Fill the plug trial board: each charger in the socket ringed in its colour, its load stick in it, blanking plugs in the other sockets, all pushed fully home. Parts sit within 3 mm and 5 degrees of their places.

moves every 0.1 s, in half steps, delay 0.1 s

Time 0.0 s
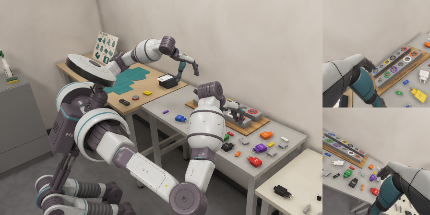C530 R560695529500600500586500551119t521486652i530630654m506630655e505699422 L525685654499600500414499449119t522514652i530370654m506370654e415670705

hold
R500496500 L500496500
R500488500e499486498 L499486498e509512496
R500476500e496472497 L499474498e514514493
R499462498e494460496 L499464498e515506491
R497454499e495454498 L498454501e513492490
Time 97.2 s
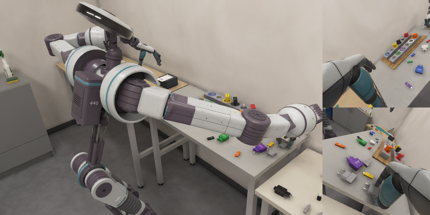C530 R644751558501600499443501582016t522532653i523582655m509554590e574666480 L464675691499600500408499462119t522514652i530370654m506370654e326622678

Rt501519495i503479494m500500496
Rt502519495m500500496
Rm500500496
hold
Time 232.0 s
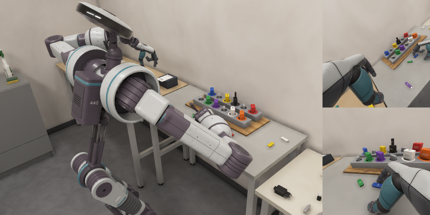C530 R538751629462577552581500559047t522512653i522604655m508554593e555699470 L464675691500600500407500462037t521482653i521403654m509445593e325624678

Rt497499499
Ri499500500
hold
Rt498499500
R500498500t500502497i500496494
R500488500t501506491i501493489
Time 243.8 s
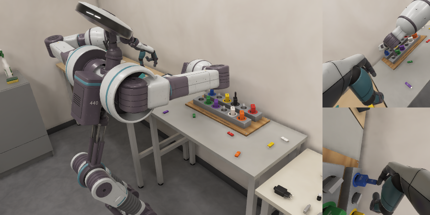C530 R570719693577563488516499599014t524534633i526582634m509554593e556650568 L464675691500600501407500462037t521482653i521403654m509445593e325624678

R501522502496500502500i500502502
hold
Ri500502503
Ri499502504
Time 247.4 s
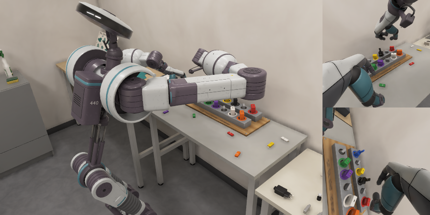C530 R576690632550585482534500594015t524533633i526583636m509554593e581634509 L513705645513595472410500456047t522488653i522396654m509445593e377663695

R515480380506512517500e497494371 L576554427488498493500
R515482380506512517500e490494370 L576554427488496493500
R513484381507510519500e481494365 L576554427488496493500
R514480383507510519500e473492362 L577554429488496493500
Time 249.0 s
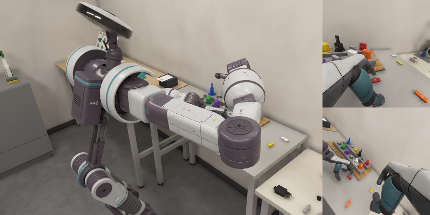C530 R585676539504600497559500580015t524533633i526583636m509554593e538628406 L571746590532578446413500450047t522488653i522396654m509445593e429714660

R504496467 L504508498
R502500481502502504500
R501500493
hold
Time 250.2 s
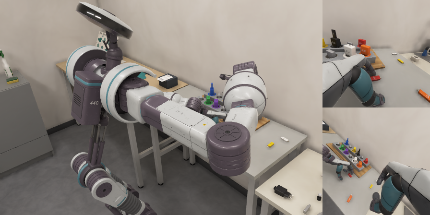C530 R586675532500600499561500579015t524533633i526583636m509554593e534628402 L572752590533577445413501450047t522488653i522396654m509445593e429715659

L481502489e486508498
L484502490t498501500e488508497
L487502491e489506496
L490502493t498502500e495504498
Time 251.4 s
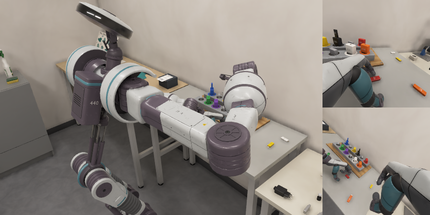C530 R586675532500600499561500579015t524533633i526583636m509554593e534628402 L568750587533577445413501450036t522481644i523404643m509445593e426716659

L516488515t502492489i502509492
L513498514t501492495i502509497
L509504509t500490498i501506499
L506506504t499496501i500501500
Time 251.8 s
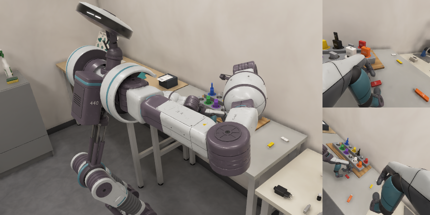C530 R586675532500600499561500579015t524533633i526583636m509554593e534628402 L570749590532577445413501450020t524471633i526415635m509445593e428715660

L504506498t500500499i500504498m500500499
L502506495t500503500i500501500m500500501
L502506495t500499499i500502500m500500501
L503508496t500497500i500500501m500500501
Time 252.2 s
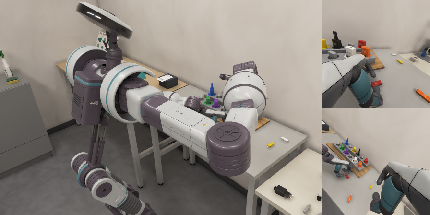C530 R586675532500600499561500579015t524533633i526583636m509554593e534628402 L571750589532577445413501450019t524470633i526417634m509446593e428715660

L501508497t500498499i500503499m500500499
L501508497t501493498i502509497m500500496
L501508497t500498500i500500501m500500499
L501508497t500497500i500501500m500500499
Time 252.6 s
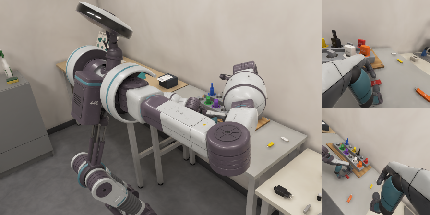C530 R586675532500600499561500579015t524533633i526583636m509554593e534628402 L571751588533577445413501450010t525464632i527422633m509446591e428716658

L501504497t500502501i499495502m500500502
hold
hold
L500502500
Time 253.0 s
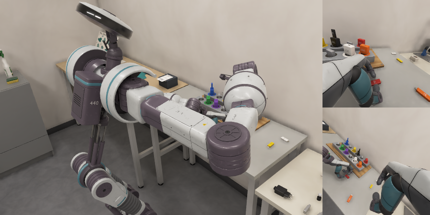C530 R586675532500600499561500579015t524533633i526583636m509554593e534628402 L572752588533577445413501450014t525466633i526418635m509446592e429716658

hold
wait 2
L504500503500498500500
L506504504498494501500
L508514503499492503500
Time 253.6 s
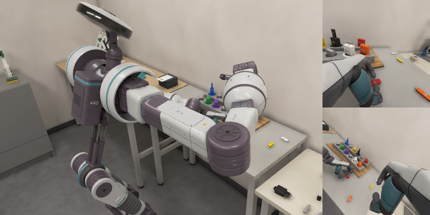C530 R586675532500600499561500579015t524533633i526583636m509554593e534628402 L572752588533577445414501450014t525466633i526418635m509446593e429717658

L505524502501490502500
L505524502
L501520502500496500500
L501510502
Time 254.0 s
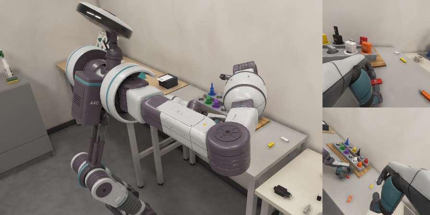C530 R586675532500600499561500579015t524533633i526583636m509554593e534628402 L573756589535577447416500445014t525466633i526418635m509446593e428720654

hold
Lt499500501
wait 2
Lt499497500i500503500
L500502500t499496500i500505500
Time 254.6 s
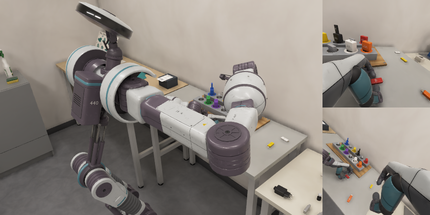C530 R585675532500600499561500579015t524533633i526583636m509554593e534628402 L573757589535577446417499445014t525466633i526418635m509446593e428720654

hold
Lt499497500i501505500
L500502500i500505500
Lt499498500i500505500
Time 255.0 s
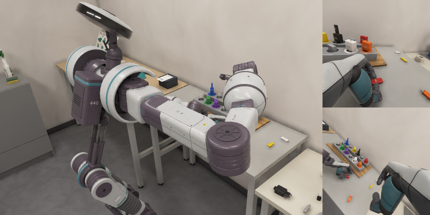C530 R586675532500600499561500579015t524533633i526583636m509554593e534628402 L573757589535577447417499445007t525462633i527424635m509446593e428720654

Lt499498500i500505500
Lt499501500i500501499
Lt500498499i501503498m500500498
Lt500495497i501505496m500501496
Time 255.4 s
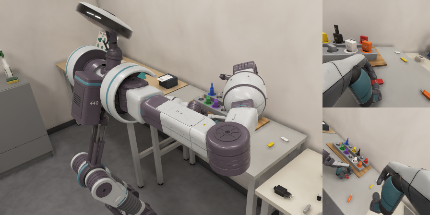C530 R586675532500600499561500579015t524533633i526583636m509554593e534628402 L573757589535577447417499445006t525462633i527426635m509446592e428720654

hold
Lt500494498i501506498m500500496
Lt500497500i501504499m500500496
Lt500498500i501503499m500500496
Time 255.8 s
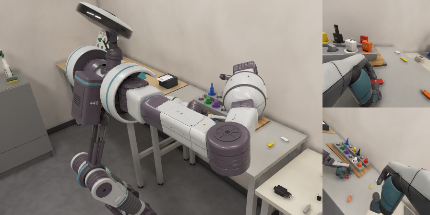C530 R586675532500600499561500579015t524533633i526583636m509554593e534628402 L573757589535577447417500445004t525461632i527427635m509446588e428720654

Li500503499m500500496
L500494500m500500496e503494507
L500482500m500499497e506488513
L505460502503506501500
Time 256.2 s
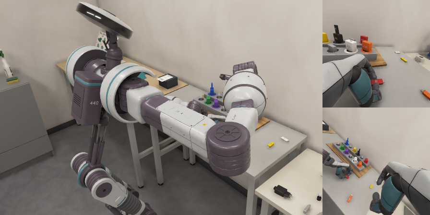C530 R586675532500600499561500579015t524533633i526583636m509554593e534628402 L573756589535577447417500444004t525461633i527427635m509446583e428720654

L511434506506512504500
L522412514514524507500e555440543
L532408520523536511500t500496499i501504498m500500499e574420545
L541418525531546514500i501505498m500499498e589398549
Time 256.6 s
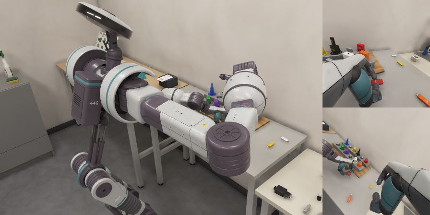C530 R585675532500600499561500579015t524533633i526583636m509554593e534628402 L576743591527581449411501454005t525461633i527427635m509445582e434712660

L546430527533550513500t501495499
L544448528534552511500t501494498i501506497m500499498
L544456528534552506500
L543462526537552503500
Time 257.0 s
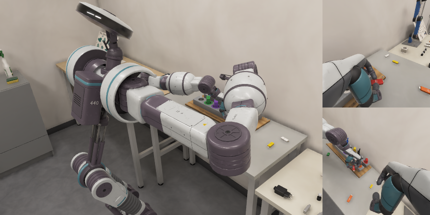C530 R586675532500600499561501579015t524533633i526583636m509554593e534628402 L583731597505593464401500487005t525461633i527427635m509444579e452692668

L541468525537552498500t501493498i501508497
L538474524536550496500
L539478526534550493500
L539482526532550489500
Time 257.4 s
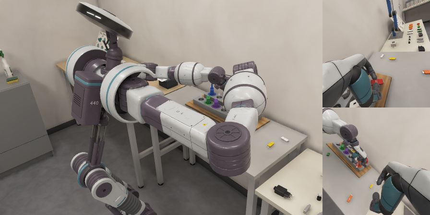C530 R586675532500600499561501579015t524533633i526583636m509554593e534628402 L591725603498599488403500522005t525461633i527428636m509444579e464677669

L537484527531550486500
L535486528530550484500e525462497
L535486528531550481500
L536488530529550477500
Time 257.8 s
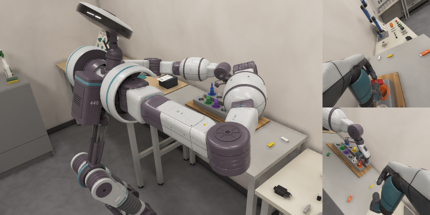C530 R586675532500600499561500579015t524533633i526583636m509554593e534628402 L600722611510599511419501559004t525461633i527428636m509444579e472666668

L532492527524550476500
L533492529520550473500
L532492531520550471500
L532496531519550469500
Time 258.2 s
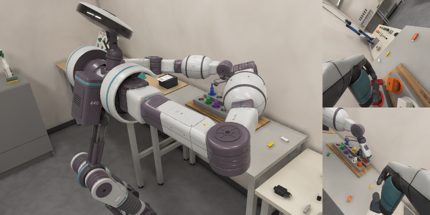C530 R586675532500600499561500579015t524533633i526583636m509554593e534628402 L608720616533592519445503583004t525461633i527428636m509444579e473666667

L533496533516550468500
L533498533511550466500
L533500533508552465500
L532504531506548466500e508534474
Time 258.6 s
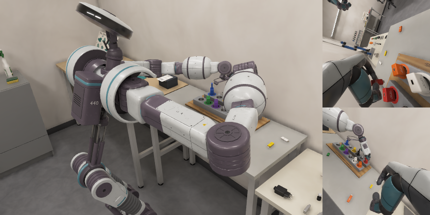C530 R586675532500600499561500579015t524533633i526583636m509554593e534628402 L615719622556582512473504596004t525461633i527428636m509444579e472670666

L530506530505544469500e516520473
L526508528503538474500e521514470
L521512521501530478500e527516468
L516514515499522485500e522512472
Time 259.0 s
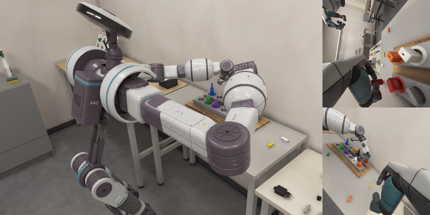C530 R586675532500600499561501579015t524533633i526583636m509554593e534628402 L621720627573568493506504600004t525461633i527428636m509444579e476677658

L511516508500512491500t501495499i501505497
L504514505500506496500t501497499i501504498
Lm500501501
Lm500501502
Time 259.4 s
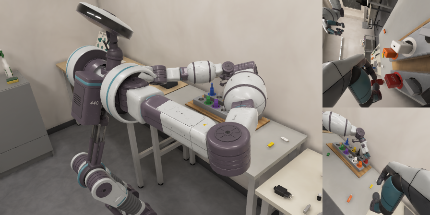C530 R586675532500600499561500579015t524533633i526583636m509554593e534628402 L623722628576564488513504599005t525461633i527428636m509444579e478678656

L500502500
L500502500
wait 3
L498502501502500499500
L496506500
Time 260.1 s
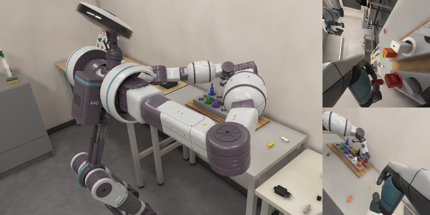C530 R586675532500600499561500579015t524533633i526583636m509554593e534628402 L623722628575564488512504599005t525461633i527428636m509445581e478678655

L496510500
L498514501
L502512499
L502512499
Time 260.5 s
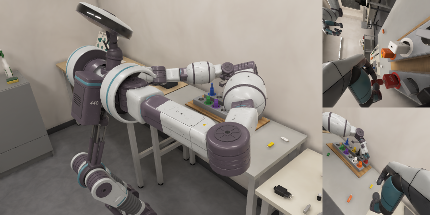C530 R586675532500600499561500579015t524533633i526583636m509554593e534628402 L622724629576564488512503599005t525461633i527428636m509445581e478680655

hold
hold
hold
hold
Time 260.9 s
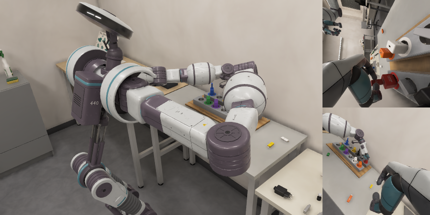C530 R586675532500600499561500579015t524533633i526583636m509554593e534628402 L623725628576564488512503599005t525461633i527428636m509445581e478680655

hold
L500502500t500498500i500502499
Lt501500500i500501500
Lt500501500i500499500
L500502500
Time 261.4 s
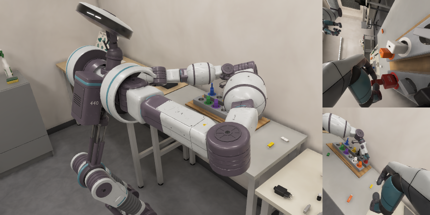C530 R586675532500600499561500579015t524533633i526583636m509554593e534628402 L622725628576564488512503599006t525462634i527427636m509445581e478680655

Lt500501500i500499500
L500500500t500502500i500499500
L501488502502500499500t500506501i499494500m500500501
L502474504t500507500i499490499m500501506
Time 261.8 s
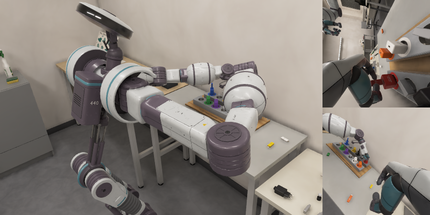C530 R586675532500600499561500579015t524533633i526583636m509554593e534628402 L622725628576564489512503599008t525464634i527426636m509445581e478680655

L505458515504500498500t500504500i499492499m500501508
L508456527506500499500t499500499m500501509
L510474531t500498500m500500506
L509502524504502500500t500498500
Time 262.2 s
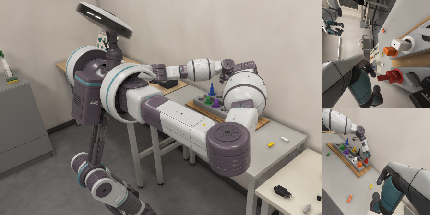C530 R586675532500600499561500579015t524533633i526583636m509554593e534628402 L624718632576564491512500599016t524468633i526417635m509446590e478676657

L505522515t500499500m500499502e508496494
L503522507
L500522500500498500500
L499526498i500500501
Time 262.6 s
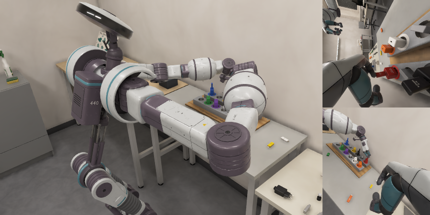C530 R586675532500600499561500579015t524533633i526583636m509554593e534628402 L625720635577564491513499599015t525467633i526417634m509445592e480674656

L498526501
hold
hold
hold
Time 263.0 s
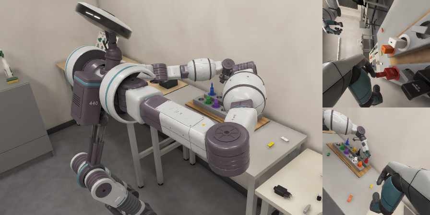C530 R585675532500600499561500579015t524533633i526583636m509554593e534628402 L624720634577564491512500599015t524467633i526418634m509445592e480675655

Li500498503
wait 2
R504506503500506500500 L502512504
R503514505501514502500 L495496504503498501500i499498504
R498538510504528505500 L480468509504492503500
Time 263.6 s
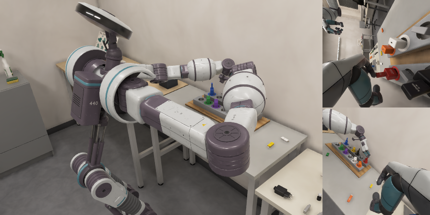C530 R585676532500600500565500576015t524533633i526583636m509554593e534628402 L624720635576564491512500599015t524467633i525417636m509445592e479675656

R493558512507540506500 L460440514503484505500e443478567
R487578515510552507500 L435422522502476508500i501501499
R483590515510558507500 L413428525500470513500i501501498
R483602515511560506500 L403444528498466514500i501501498
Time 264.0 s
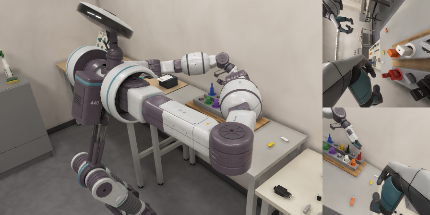C530 R584688535496600505583500555015t524533633i526583636m509554593e536628403 L615708639573568502499498600016t524467633i525416637m509445592e470672667

R485604516513560505500 L404452532496464515500i500501498e403456581
R488608517512560503500 L404462532494464516500e408452572
R485606516512560501500 L404464532494464516500e412450561
R483608517513560499500e561538564 L403468532494464516500
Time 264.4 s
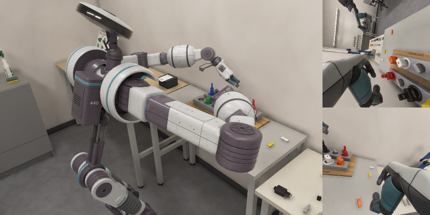C530 R581709538497599516599501517015t524533633i526583636m509554593e542632409 L595699645563575518474499596015t524467633i526418635m509445592e450663684

R483606517513562499500 L403470532493464514500
R483608517512562497500 L403476532492464515500
R483610517512560497500 L403476534491464513500
R483606517509554496500 L406478535489462514500
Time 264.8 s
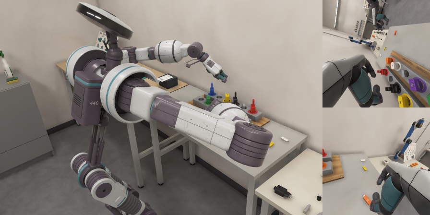C530 R578732542508596527595501470015t524533633i526583636m509554593e557645427 L572693653548582530447499585015t524467633i526418635m509445592e429654695

R484596514506548495500e543568586 L406480535489462514500e421472524
R487578510505538496500 L405480533489464514500
R491562509505530496500 L403480534488464512500
R494544505503518496500 L402484535488462512500
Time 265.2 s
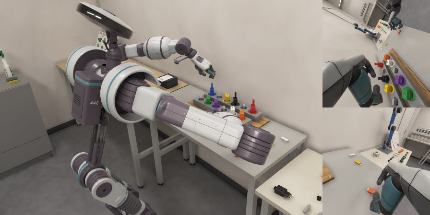C530 R576747545517595528585501447015t524533633i526583636m509554593e562654438 L555689659534588534429500571015t524467633i526418635m509445592e417650698

R497526504501510497500 L403484534487462510500
R500512500 L403484534487464510500
L404486536486464509500e411476504
L405484538486462509500
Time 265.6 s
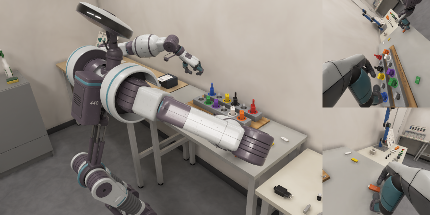C530 R575752545520594528581500441015t524533633i526583636m509554593e564660443 L532686667518593533412500547015t524467633i526418635m509445592e395646700

L404484536486462507500
L402484535484464508500
L402484537483464506500
L402484537485462505500
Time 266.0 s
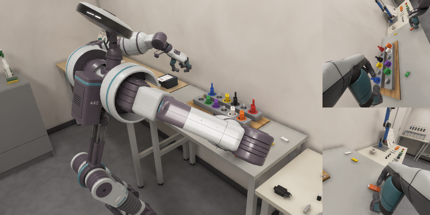C530 R575752545520594528581500441015t524533633i526583636m509554593e564659443 L514683673507596527403500526015t524467633i526418635m509445592e380643700

L402486537485462505500
L402484537484464503500
L402484537483464501500
L401484540485462501500
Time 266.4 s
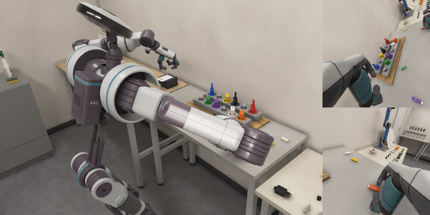C530 R575752545520594528581500442015t524533633i526583636m509554593e564659443 L494680680500599517400500500015t524467633i526418635m509445592e360638695

L402484537485462501500
L408486534486466498500
L417488530488470497500
L432490525490474498500
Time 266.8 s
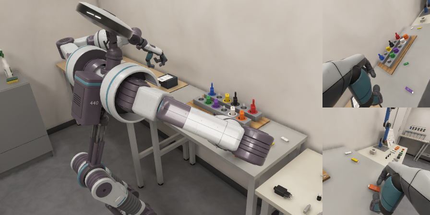C530 R575752545520594528581500442015t524533633i526583636m509554593e564659443 L475677687499600506403500475015t524467633i526418635m509445592e339631686

L448492520491480500500
L465494514494488501500
L478496510496492500500
hold
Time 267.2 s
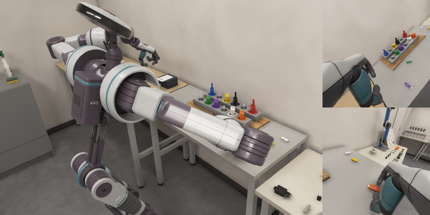C530 R575752545520594528581500441015t524533633i526583636m509554593e564659443 L465675691499600500407499463015t524467633i526418635m509445592e326626678

L496500502500498500500
hold
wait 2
R505502497
R512506497
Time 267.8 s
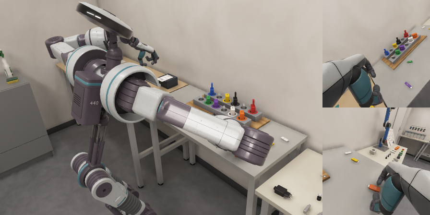C530 R575752545520594528581500441015t524533633i526583636m509554593e564659443 L464675691499600500408499462015t524467633i526418635m509445592e326626678

R514514496
R510524498
R505524497
R502518499
